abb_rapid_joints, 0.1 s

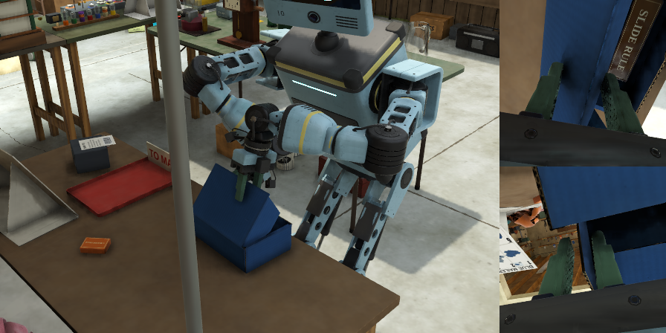R joints 126 1 -130 123 -159 107 140, 486 -36 106, 96 -5 -29, 5 100 1, 20. L joints 119 30 -86 106 76 -89 -18, 532 104 161, 29 0 -96, -96 5 -29, 40. Torso joints 399. Base. Camera 1394 1074 956, -59 -65 -48, -74 68 -2
T_ROB_R: MoveAbsJ [125.8,1.5,-130.3,123.3,-159.3,106.5,139.9], vmax, fine, tool0;
T_ROB_R: g_MoveTo 20.1;
T_ROB_L: MoveAbsJ [118.6,30.2,-86.4,105.7,76.1,-89.4,-17.6], vmax, fine, tool0;
T_ROB_L: g_MoveTo 40.1;
Set_torso [399.3];
Set_base [0.0,0.0,0.0];

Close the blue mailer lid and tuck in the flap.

T_ROB_R: MoveAbsJ [127.2,3.2,-132.6,128.6,-157.9,107.4,144.7], vmax, fine, tool0;
T_ROB_L: MoveAbsJ [118.4,30.4,-88.1,106.4,74.8,-87.9,-16.8], vmax, fine, tool0;
T_ROB_L: g_MoveTo 44.2;
Set_torso [402.9];
Set_base [0.1,0.1,0.0];
